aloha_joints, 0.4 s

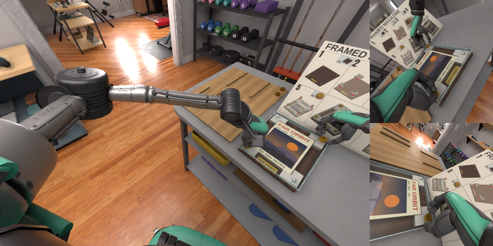R joints 40 52 -29 88 66 -61 -11, 575 -316 857, 0 2 -100, 90 43 1, 29, tips 15 25 125, 24 68 126, 6 69 125, -10 40 66, -21 39 60. L joints 83 27 -95 100 60 -47 28, 470 -69 851, 0 0 -100, -59 81 0, 5, tips 16 -38 123, 23 -55 124, 6 -60 126, -10 -41 59, -22 -40 54. Torso joints 248. Base. Head 19 42. Camera 126 29 1298, 61 25 -75, 33 -94 -4
[1.452, 0.473, -1.649, 1.745, 1.044, -0.829, 0.482, 0.05, 0.016, -0.038, 0.123, 0.023, -0.055, 0.124, 0.006, -0.060, 0.126, -0.010, -0.041, 0.059, -0.022, -0.040, 0.054, 0.692, 0.916, -0.508, 1.537, 1.160, -1.061, -0.195, 0.30, 0.015, 0.025, 0.125, 0.024, 0.068, 0.126, 0.006, 0.069, 0.125, -0.010, 0.040, 0.066, -0.021, 0.039, 0.060, 0.248, 0.000, 0.000, 0.000, 0.340, 0.739]

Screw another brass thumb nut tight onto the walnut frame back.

[1.407, 0.408, -1.602, 1.473, 1.682, -0.846, -0.602, 0.00, 0.017, -0.056, 0.116, 0.022, -0.048, 0.122, 0.006, -0.047, 0.120, -0.010, -0.042, 0.059, -0.021, -0.041, 0.053, 0.702, 0.909, -0.511, 1.523, 1.161, -1.066, -0.202, 0.30, 0.016, 0.024, 0.124, 0.024, 0.068, 0.126, 0.006, 0.068, 0.125, -0.010, 0.040, 0.066, -0.021, 0.039, 0.060, 0.246, 0.000, 0.000, 0.000, 0.340, 0.737]
